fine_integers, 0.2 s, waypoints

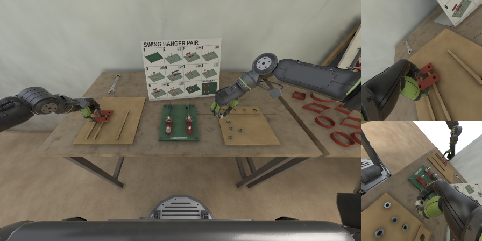R 454 -175 81, 1 -1 -100, -17 99 -1, 13, tips 15 32 124, 23 58 125, 7 62 125, -10 43 56, -22 42 51. L 483 400 36, 3 0 -100, -100 0 -3, 21, tips 15 -21 125, 15 -72 125, 6 -43 74, -10 -40 66, -21 -39 60. Base. Head 0 50. Camera 99 1 463, 64 0 -77, 0 -100 0
45352,-17470,8051,-2632,31190,-166,1314,1483,3181,12407,2325,5806,12494,677,6182,12549,-1004,4307,5581,-2196,4184,5091,48284,40002,3568,-22030,22057,-327,2108,1473,-2142,12463,1518,-7183,12516,589,-4317,7404,-986,-3991,6620,-2143,-3894,5969,0,0,0,-8,8708

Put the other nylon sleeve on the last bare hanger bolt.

42359,-8467,8051,-2637,31201,21,0,1571,4174,12118,2317,5337,12419,643,5596,12332,-1016,4334,5567,-2152,4159,5140,48319,39990,3591,-22025,22052,-335,2095,1520,-2148,12410,1542,-7243,12504,573,-4323,7484,-1048,-3995,6584,-2098,-3894,6022,-6,-34,-3,-14,8706
